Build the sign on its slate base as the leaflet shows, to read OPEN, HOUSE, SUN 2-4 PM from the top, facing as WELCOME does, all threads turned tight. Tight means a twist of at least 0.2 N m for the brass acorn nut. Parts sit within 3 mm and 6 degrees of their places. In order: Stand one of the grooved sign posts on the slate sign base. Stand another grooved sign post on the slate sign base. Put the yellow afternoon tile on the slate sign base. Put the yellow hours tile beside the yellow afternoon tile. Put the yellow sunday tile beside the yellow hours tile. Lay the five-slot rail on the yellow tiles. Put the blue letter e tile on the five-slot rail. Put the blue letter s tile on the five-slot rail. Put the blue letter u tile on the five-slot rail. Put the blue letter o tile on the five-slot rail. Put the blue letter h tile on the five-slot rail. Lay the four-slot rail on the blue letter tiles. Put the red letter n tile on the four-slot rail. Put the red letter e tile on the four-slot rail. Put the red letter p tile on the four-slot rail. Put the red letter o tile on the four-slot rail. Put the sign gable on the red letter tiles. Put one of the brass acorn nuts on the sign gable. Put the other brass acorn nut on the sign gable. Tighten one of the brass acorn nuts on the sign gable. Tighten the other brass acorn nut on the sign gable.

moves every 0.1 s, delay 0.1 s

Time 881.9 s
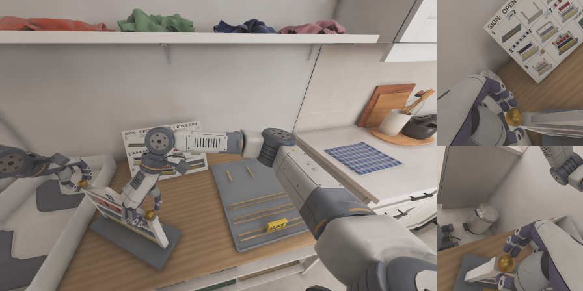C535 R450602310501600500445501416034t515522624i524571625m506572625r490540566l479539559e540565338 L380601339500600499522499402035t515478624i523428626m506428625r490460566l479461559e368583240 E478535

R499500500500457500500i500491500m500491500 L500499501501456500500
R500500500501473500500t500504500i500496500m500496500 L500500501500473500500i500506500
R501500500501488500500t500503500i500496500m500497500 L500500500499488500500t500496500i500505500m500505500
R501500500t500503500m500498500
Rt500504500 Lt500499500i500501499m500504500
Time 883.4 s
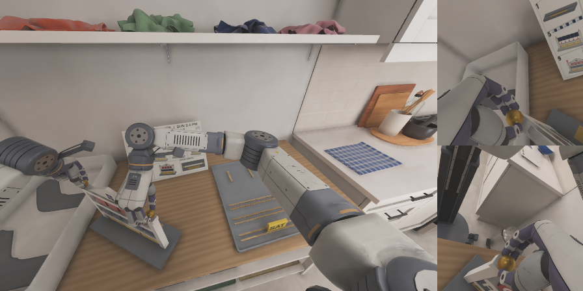C535 R450602310500600501476501403018t515530624i523562625m506563625r490540559l479540554e532565337 L380602339500600500554500416018t516470624i524438625m505437625r490460560l479460554e370583244 E478535

R500501500500556501500t501520494i499490497l500501498 L499500500500557500500t501481493i497511496r500499498l500499498
R500501500500554501500 L499500500501555500500
R500501500500552501500t501518494i499491497m500490496r499501499l500501499 L500500500501552499500t501482494r500499499l500499499
R500501500500549500500t502517495i498492498m500491497 L500500501501550500500
R500501499500549500500i498493498r499501499 L499500501500550500500t501480494m501509497r500498499
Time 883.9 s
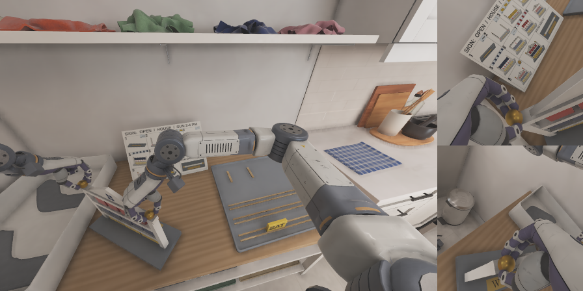C535 R450602310500600501405500467018t514529624i524561625m507563625r490541557l478542551e552557340 L380602339500600500458500409018t516470624i523438625m505437624r490459557l478459551e369581243 E478535

R500501500499550500500t503516495r500501499 L499500501500551500500
R500501500500552501500t503515496i499493498m499491497 L500500500500553500500
R500501500500555501500i499494498m499492497r500501499 L500500500500555501500t500481494m500508497
R500501500500546501500t501507498i500497499m500496498 L500500500500546501500t500490497i499506498m500504498
R500501501500529500500t499500500i499500500m501500500r500499500 L500500500500528501500t500500499i500499500m499500500
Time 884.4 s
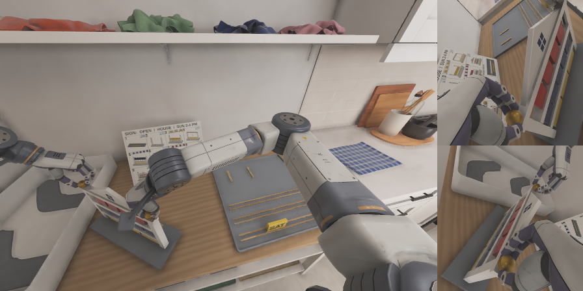C535 R450602310500600500409500542019t514529624i524562625m506563625r490543556l478542551e547552339 L380602339501600501406501466018t516470624i523438625m506437625r490457556l478458551e376576260 E478535

R500501500500513499500t500498500i500502500m501502500 L500500500500512501500t500502500i500498500m500498500
Rt500496500i500504500m500504500e493530500 Lt500504500i500496500m500496500e502497504
R500501499500497499500t501494500i500509500m500508500r500499502l500499501 L499500500500497500500t500506500i500492500m500493500r500501502l500501501
R500501501500489500500m499507500r500499504l500500503 L499500500499489500500t499506500i500493500r500503503l500501504
R500499502500476500500t501498500i500505500m499504500l500499503 L499500500499476500500t499503500i500496500r500502506l500501503
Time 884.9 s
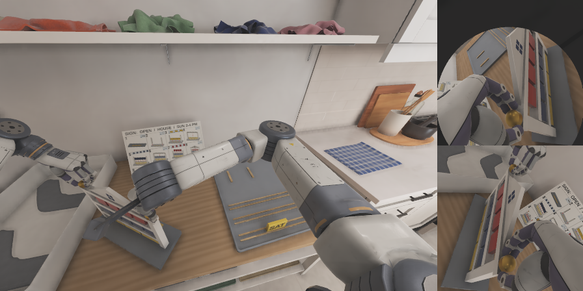C535 R450602310500600500423500563028t514524624i524566625m507568625r490541557l478542551e540560339 L380602339500600501401500490027t516475624i524433625m506432625r490458556l478459551e380572267 E478535

R500500499500461499500m499500500r500499506l501498506e529500502 L500500500500460501500r500501504l501501505e478518462
R501500500500451500500m500499500e529496501 L500500499501450500500r500500503l500500503
R500499500500448500500r500500504l500500503 L501500499501447500500r500500502l500500503
R500499501499449501500r500500502l500500502 L500500499501449499500r500500502
R499499501499450501500r500500502 L500500500501449500500r500500502
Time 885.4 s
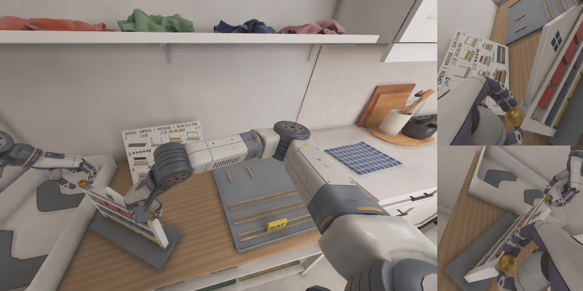C535 R450602310501600501400501506034t515522624i524571625m506571625r490540564l479540558e551559340 L380601339499600500426499433034t515478624i524429625m506428625r490460563l478460557e371579250 E478535

R500501501499451501500e489512499 L501501500500450499500r500500502l501500501e494509475
R499500500500449500500 L501500500500449499500r500500502l501501502
R499500500500446500500e467510497 L500500500500446499500l500501501e501507496
R499500500500442500500 L499500501500442500500l500501501
R500500500500439500500 L501500501500439500500
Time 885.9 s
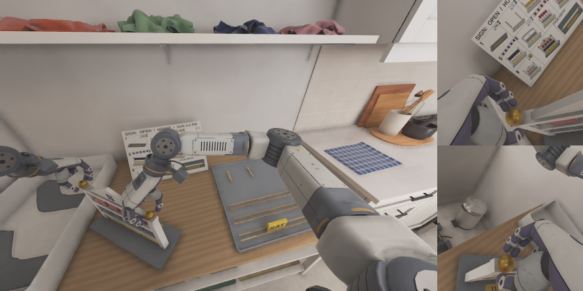C535 R450602310500600500429500429034t515522624i524571625m506571625r490540566l478539559e544565339 L380602339500600500502500400034t515478624i524429625m506428625r490460566l479461559e368583239 E478535

R500500500500443500500t500504500i500495500m500495500e450500490 L500500501500443500500t500493500i500505500m500504500e510500526
R500500500500457500500 L501499501500456500500t500491500
R500500500500474500500t500504500i500495500m500495500 L500499500500473501500t500497500i500505500m500504500
R500500500501488500500t500504500i500495500m500495500 L500500500500488501500t500502500i500505500m500504500
Ri500496500 L500500500m500504500
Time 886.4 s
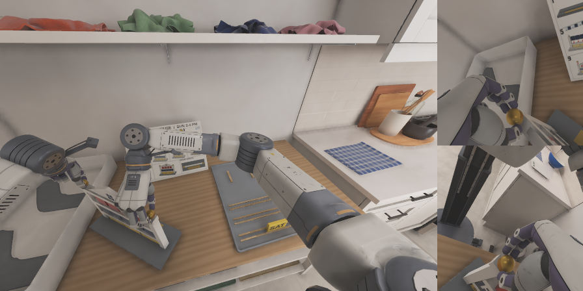C535 R450602310500600499503499400025t515526624i524566625m506566625r490540566l478539559e524566335 L380601339500600501575501434024t515472624i524434626m506433625r490460566l479461560e373584249 E478535

Rt500504500i500497500 L500501500499499500500m501504500
Rt501509498i499496499m500496498 Lt501491499i499504499m500503499l500500499
Rt502522492i498490496m499490495r500500497l501500498 Lt502480495i499509497m500506497r500500497l501500497
Rt503531488i498485495m499485493 Lt502482495i499508497
Rt503527489i498487495m499487494r500500497l501500497 Lt502482494i499510497m500507497r500500497l501499497
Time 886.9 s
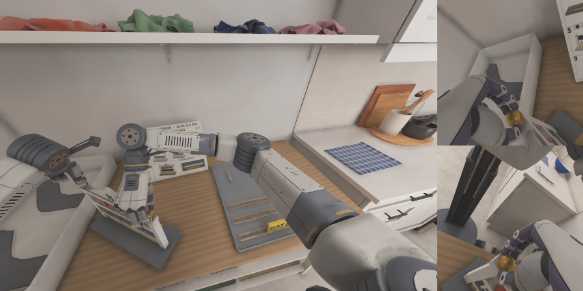C535 R450602310500600500505500400018t515530624i524563625m506563625r490540564l479539558e524566335 L380602339499600500576500435019t515471624i524437625m506437624r491460564l479461558e373584249 E478535

Rt503526490i498485495m500486494r500500497 Lt502480493i498511496m500509496r500500497l501500497
Rt502524491i497486495m500488495r500500497l500500498 Lt502479493i498512496
Rt502522492i498487496r500500497l500500498 L500500500t502477492i498514495m499512495r500500497l500500498
Rt502520493i498488496m500490496r500500497l500500498 Lm499511496r499500497l500500498
Rt501518494i498489497m500491497l500501498
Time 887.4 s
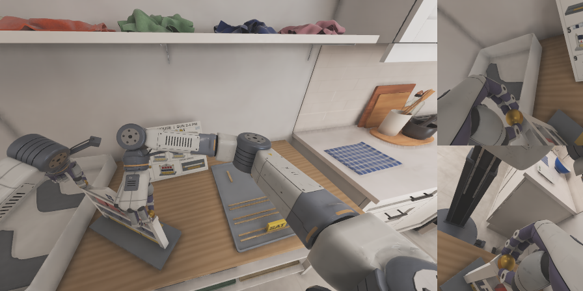C535 R450602310500600500505500400017t515531624i524563625m506562625r490540560l479540555e524566335 L380602339499600500576500435018t515470624i524437625m507437624r491460560l479461555e373584250 E478535

Rt501517495i498490497m500492497r500501498l500501498 Lt501479493i498512496m500510496r500499498l500499498
Rt501515495i498491497l500501498
R500500500500501500500t501513496i498492497m500493497r500501498l500501498 L500501500500501500500t501481494i497510497m500509497
R500500500500515500500i498492498r499501499 L500501500500516499500m499508497r499499499l500499499
R501500501500535500500t501515496l500501499e533502509 L500501500499536499500t501482494i498510497
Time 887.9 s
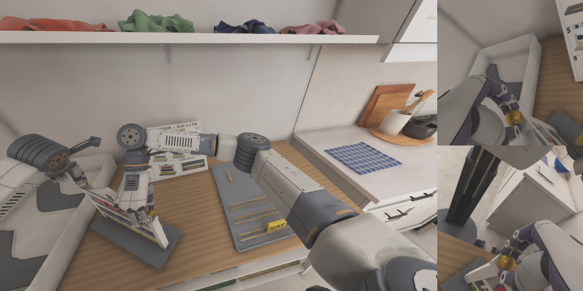C535 R450602310500600500503500400018t515530624i524563625m506562625r490541557l478541552e524566335 L380602339499600500575500434018t515471624i524438625m507437625r491459557l479460552e373584250 E478535

R501500501500551500500t502517495i498491497m500492497r500502499 L500501499499552500500t501480494i499511497m499509497r499499499l500499499
R501500500500556500500e551495510 L500501500500557500500r500499499
R500500500500556500500t502516495 L500501500500557500500
R500500500500555501500 L499501500500556499500t501482495m500508497r500498499
R500500500500553501500 L499501500500553499500t501483495i498509497
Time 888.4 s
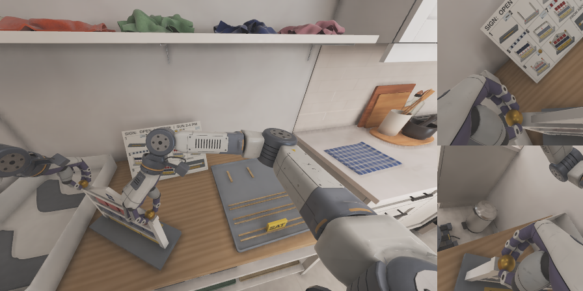C535 R450602310501600501422501437018t514530624i524563625m506562625r490543556l478542551e547563339 L380602339499600499490499400018t515470624i524438625m506437625r490458556l478459551e368582240 E478535

R500500500500550501500t502518494r499501500 L499501500500551499500t501484495m500507497
R500500499500548500500 L499501500500549500500t501485495i498508497
R500500499500549500500 L499501501500550500500m500506498
R500500500500551500500i498490497 L499501501500552500500
R499500500500554501500t503518495 L500501501500554500500t501483495i498509497m500507498
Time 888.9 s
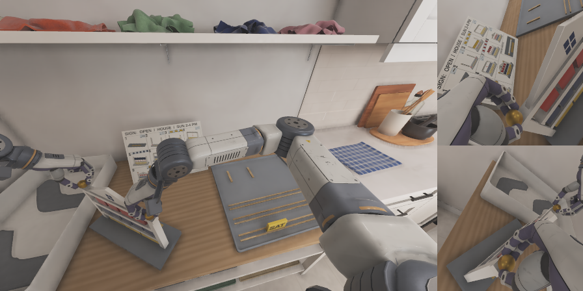C535 R450602310501600501401501516018t514530624i524563625m506562625r490543556l478542551e551554339 L380602339499600499419499442018t515471624i524438625m506437625r490457556l478459551e373579253 E478535

R499500500500553501500t502513496i499493498m500494498 L500501500500553500500t501486496i499508498m500506498
R499500500500539501500t501505499i500498499m500498499 L500501500500538500500t500495499i500503499m500502499
R499500501500520500500t500499500i500501500m500501500e481528498 L499501500500519500500t500501500i500499500m500499500e511490516
Rt500497500i500503500m500503500 L499501500500506500500t500503500i500497500m500497500
Rt500495500i500505500m500505500 L500500500499501500500t500505500i500495500m500495500
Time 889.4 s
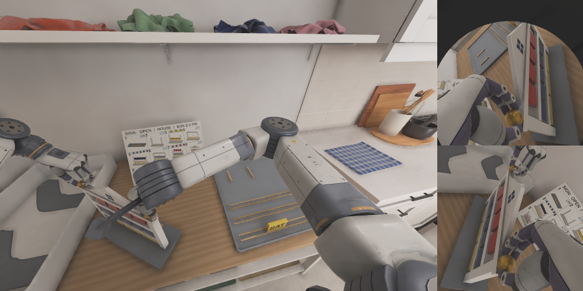C535 R450602310499600500423499564021t514528624i524564625m506564625r490543556l478542551e541555339 L380601339500600500400500490021t515472624i524437625m506436625r490457556l478459551e380571267 E478535

R500499500500493499500t501493500i499507500m500508500r500498503l500498504 L500499501500493500500t500506500i500492500m500493500r500502504l500500503
R500501499500484499500t501496500r500499503l500499503 L500500500500484500500t500504500l500501503
R500501500500467500500i500503500m500503500r500499505l501498506 L499501499500467500500i500497500r500502507l501502506e481517466
R500501500500453500500r500499503l501500503e532499502 L499500499500453500500r500500504l500501504
R501499501500447500500r501497504l500500503 L500500499500446500500r500500504
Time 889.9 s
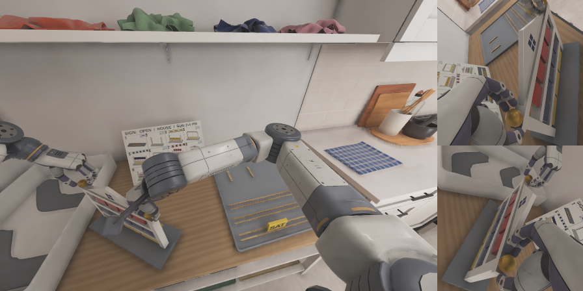C535 R450603310501600500405501530034t514522624i524572625m506571625r490542561l478540556e548561339 L380602339500600499411499454034t515478624i524429625m506428625r490459562l478460556e375577257 E478535

R501499500500448500500r500498504l500500502 L501500499501447500500l500500502
R500499501499450501500r500499503 L501500500501449500500r500500502
R499500501499450501500 L500500500501450499500r500500502
R499500501499450501500r500501501l501500501e483508499 L500500501500450499500l501500501e496510481
R499500500500447500500 L500500500500447499500r500501501
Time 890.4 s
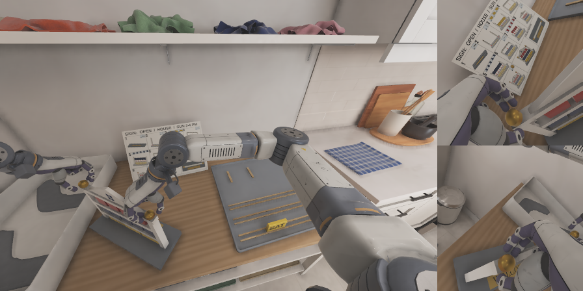C535 R450602310500600500410500456034t515522624i524572625m506571625r490540565l478540558e551563339 L380602339500600500469500405034t515478624i524429625m506428625r490459565l478460558e369582242 E478535

R500500500500444500500 L500500500500443500500
R500500499500441500500l500499501 L500500500500440500500l500501501
R500500500500440500500t500503500i500497500m500497500e447501490 L500500501500439500500t500497500i500503500m501503500
R499500500500451500500t500509500i500491500m500495500 L500500501501451500500t500491500i500505500m501509500
R500501500500467500500t500504500i500496500 L500499501500467500500t500494500m500504500
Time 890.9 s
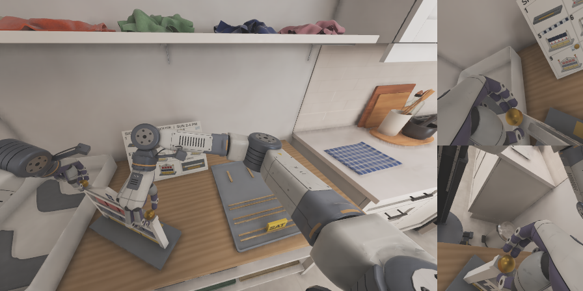C535 R450602310500600500483500401031t515524624i524570625m506570625r490540566l479539560e532567337 L380602339501600500560500420031t515477624i524431625m506430625r490460566l478461560e370585244 E478535

R500500500500483500500t500503500i500496500m500495500 L500500500499483500500i500505500m500504500e505499512
Rt500498500i500497500m500495500 L501500500499493500500i499501500m499500500
Rt501510498i499495499m500496499l500500499 Lt501487496i499506498m500506498r500500499l501499498
Rt503525492i498488496m500491495r500500497l501500497 L500500500t503474491i498512496m499512495r500500497
Rt505537484i497483493m500486492 Lt503476491l501500497
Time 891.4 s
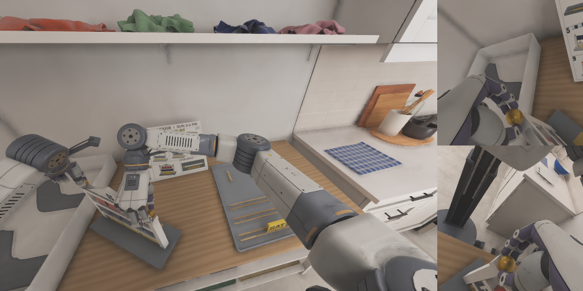C535 R450602310500600499505499400020t515529624i524564625m506563625r490540566l478539559e524566335 L380602339500600500576500435020t515470624i524435625m506436625r490460565l479461559e373585249 E478535

Rt504533486r500500497l501501497 Lt503476491i498513496m500512495r500500497l501500497
R501500500i497482494m499485494r500500497l501501497 Lr500500497
Rt504530487i497483494m499486494 Lt503477492m500511496r500500497l500500498
Rt504528488m499487494r500500497l500500498 Lt502478492r500500497l500500498
Rt504527490i498484495m500488495r500501497l500500498
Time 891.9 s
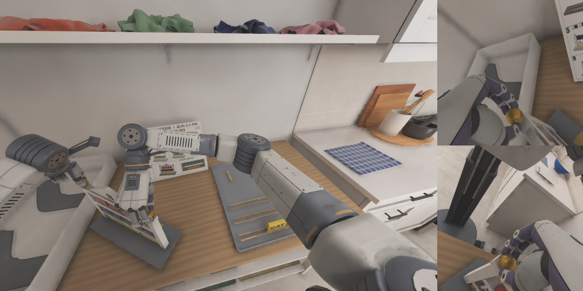C535 R450602310500600499505499400017t514531624i524564625m506563624r490540561l479540555e524566335 L380602339501600500576500435018t515469623i524435625m506437624r490460561l479461555e373584249 E478535

R500500500501504500500t503522492i498488496m500490496l500500498 L500500500500503500500t502480494i498511497m499509497r500499497l500499498
R500500500501521500500t503520493m500491496r500501498l500501498e519499506 L500500500500521500500t502481494i498510497l500499498
R500500500501541500500t503517495i498490497m500493498r500501498 L500499500500541500500t502482494m500508497
R500500500500554500500t502515495i499491497l500501499e547498511 L500499499500554500500r500499498l500499499
R500500500499556500500m500494498r499501499l500501499 L500499499501557500500t501481493i499511496l500499499
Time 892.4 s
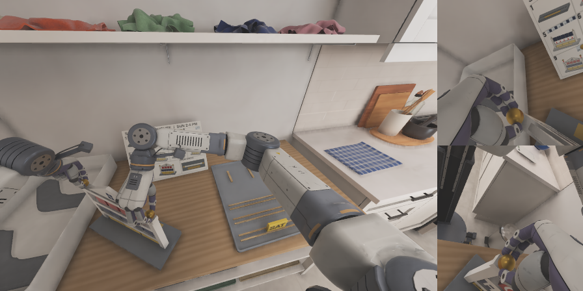C535 R450602310500600501471501404018t514530624i524564625m506563625r490542557l479541552e531566337 L380602339500600499549499413018t516469624i523435625m506438624r490459557l479460552e371584245 E478535

R500500500499556500500t502515496r499501499 L500499500501557500500t500479492i499513496m500509496r499499499
R500500500500555500500t503517495i498490497m500493497 L500499500501556499500t500478492r499498499l500499499
R500500500500552500500t503520494i497489497m500492497r500501499e527479502 L501499500501552499500m499510496
R500500500500549500500t503520493 L501499500501550499500
R500501499499548500500e507490501 L501499500501549500500i498512496m499509496
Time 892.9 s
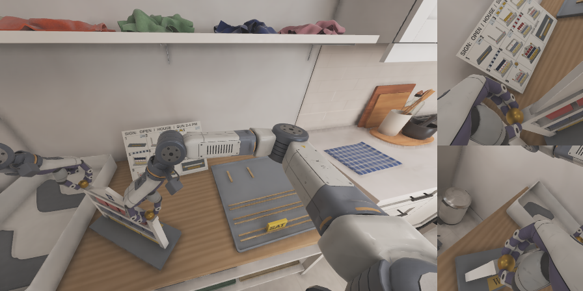C535 R450602310501600500404501472018t514530624i524564625m506562624r490543556l478542551e552559339 L380602339501600500453500411017t515469624i524436625m506438624r490457556l478458551e369582243 E478535

R500501499500549500500m500493497 L500499500501551500500t501479492m500509496
R500501500500552500500t503519494 L500500500500553500500t501482494i498510497m500508497
R500500501500555500500 L500500501500555500500t501486496i499508498m501506498
R499500501500550500500t502511497i499494498m500496498 L501499500501549501500t500491498i499505499m500503499
R499500500501532500500t500502500i500499500m500499500 L501499500501532501500t500498500i500501500m500501500
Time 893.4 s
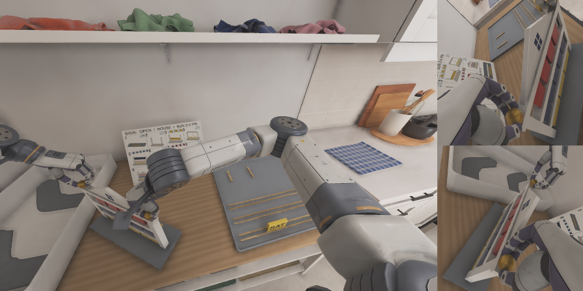C535 R450602310500600499412501547018t514530624i524564625m506562624r490543556l478542551e547555339 L380602339502600500404502471018t515469624i524435625m506438625r490457556l478458551e376576259 E478535

R499500500501515499500t500499500i500502500m500502500e484519498 L500499499500514501500t500501500i500498500m499498500e509492512
Rt501497500i500504500m500504500 L499500499499504501500t500503500i500496500m500496500
R500501500500499499500t501494500i500507500m500507500r500499501l500499501 L499500500499498501500t500506500i500494500m500493500r500501501l500501501
R500500501500491500500t502494500m500507501r500499502l500500503 L500501501500491501500t500506500m501493500r500501502e493503490
R501501500500480500500t501496500r500498506l500499503 L500501500500479501500r500502506l500501504
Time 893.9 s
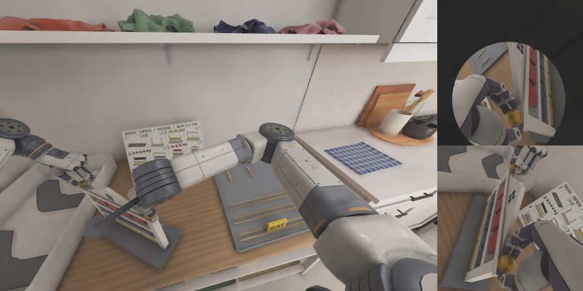C535 R450602310500600500422500562029t514525624i524569625m506568625r490542556l478541552e540560339 L380602339501600500401501489029t515475624i524430625m505432625r490458556l478458551e381572267 E478535

R501500499500463500500r500499504l501498506 L499501499500462500500r500501504l501502506
R500500500500450500500r500497504e531498502 L499500499500449500500r500503504
R500499501500447500500r500498503l500500503 L500499499500446500500r500502503l500500503
R500499501500448501500r500499503l500500502 L501500499501448500500r500501503l500500502
R500500500499449500500 L501500500501449499500e486505462
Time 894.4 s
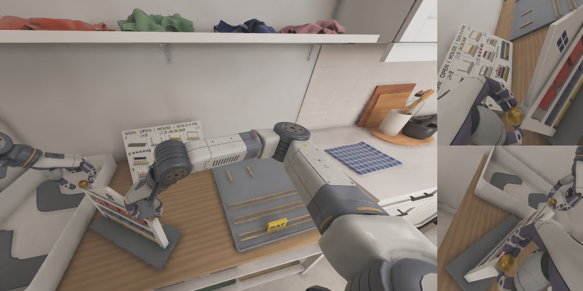C535 R450602310501600500400501499034t515522624i524571625m506571625r490539563l478540558e551560340 L380601339499600500431499428034t515478624i524429625m506429625r490461563l478460557e372580251 E478535

R499500501499449500500 L500501500501449499500r500500502l501501502e493509473
R499500501500448500500r500501501l501500501e479508499 L500500500500448499500r500499502
R500500500500445501500r500501501 L500500500500445500500
R500500500500442501500r500501501 L500500501500442500500
R500500499500439500500 L501500501501439500500
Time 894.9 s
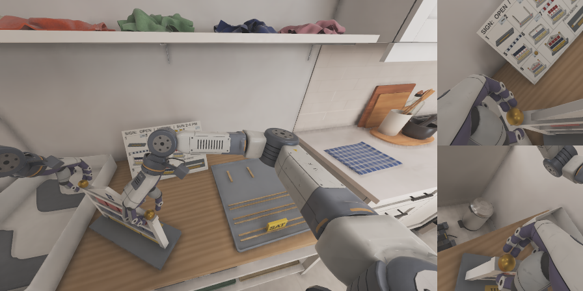C535 R450602310500600501445501416034t515522624i524571625m506571625r490540565l479539560e540566338 L380602339499600500522500402034t515478624i524429625m506429625r490460566l479461560e369584240 E478535

R499500500500443500500t500505500i500495500m500495500r500500501e450500489 L500500501501443500500t500495500i500505500m500504500
R499500500500458500500 L500499501500457500500
R500500500500474500500i500495500m500495500 L500499500500473500500t500495500i500505500m500504500
Rt500504500i500495500m500495500 L501500500499487500500t500496500i500505500m500504500
R501500500501496499500t500504500i500496500 L501500500t500496500i500504500m500504500
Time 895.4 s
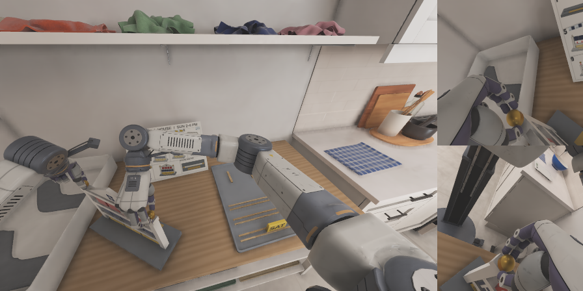C535 R450603310500600500505500400023t515527624i524565626m506565626r490540566l479539560e524567335 L380602339500600501576501435024t515473624i524435626m506434625r490460566l479461560e373586249 E478535

Rt500504500 Li500502500m500502500
Rt501509498i499495499m500496498r500500499l500500499 Lt502485496i499507498m500505498r500500499l500500499
Rt502521493i498489496m500490495r500500497l500500497 Lt503473489i498514495m500511495r500500497l501500497
Rt503528489i498486495m500487494 Lt504471488i498516494m499512494
Rt503522492i498488496m500490496r500500497l501500497 Lt503473489m499512495r500500497l501499497
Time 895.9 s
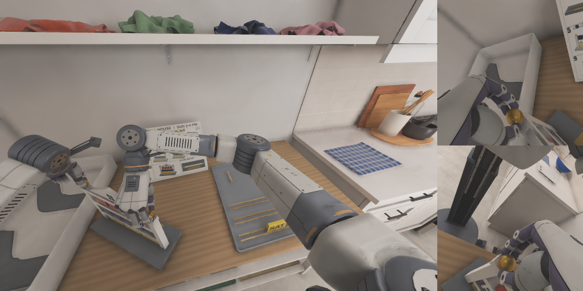C535 R450603310501600501505501400018t515530624i524563625m506562625r490540564l479539558e524566335 L380602339500600500576500435017t515469624i524436625m506437624r490460564l479461558e374585250 E478535

R500499500500502501500i498487496m499489496r500500497l501501498 L500500500500502500500t503477491i497515495m499511496r500500497l501500497
R500499500500517501500t503520493i498488496m499490496r500500497l501501498e515500505 L500500500500518500500t502484495i498512496m500506498l500500498
R500499500500538501500t502519494i498489497m500491497r500500497l500500498 L500500500500538500500t502486496i498511497m500505499r500500497l500500498
R501499500500552500500t502517495m500492497r500500497l500500498e547498512 L500500499500553500500r500499497l500500498
R501499500500556501500t502516495i499490497l500500498 L500500499500557500500t502484495l500499498e488494475
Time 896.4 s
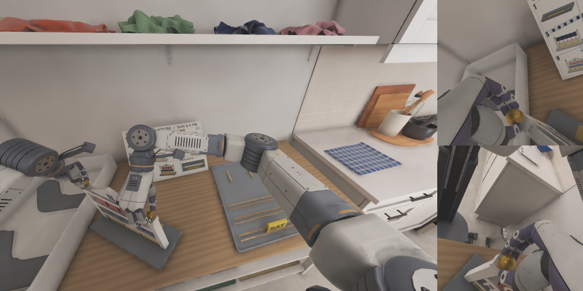C535 R450603310500600501474501403018t515530624i524563626m506562625r490540560l479540554e530567336 L380602339499600500552500415018t515470624i524436625m506438624r490460560l479461554e371585245 E478535

R500499500501556501500t502514496i499492497m500493497r500501498l500501498 L500500500500557500500r500499498l500499498
R500499500500555501500t502512497i499493498m500494498l500501498 L500500500500555499500
R500499499500553501500t502511497i499494498m500495498 L500500500500554499500
R500499500500550501500r499501499l500501499 L500500500500551499500t501485496i498510497r500499499l500499499
R500500499500549501500 L500500500500550500500
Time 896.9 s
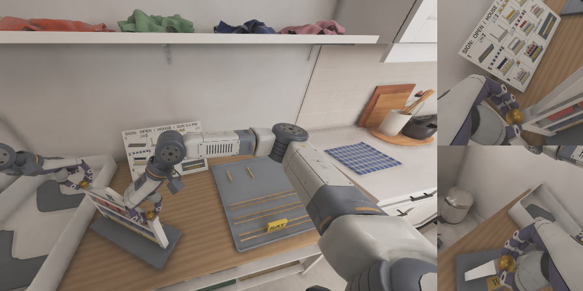C535 R450602310501600502405501468019t514529624i524563625m506562625r490541557l478541552e551558339 L380602339500600500456500410018t515470624i524436626m506438625r490459557l478459552e369582243 E478535

R500500499500551501500t503512497r500501499 L500500500500552500500
R500499499500553500500t503513496i498493498m499494498r500502499 L500500500500553500500t501486496m501503498r499499499
R500499500500556500500t504514496 L500500500500556500500t500491497i499508498m501501499
R500499501500551501500t502509498i499495499m500495499r500501500 L501500500500551501500t499494499i499505499r500499500
R500499501500535501500t501502500i500499500m501499500r500499500 L501499500500535501500t499498500i500501500m499500501r501500500
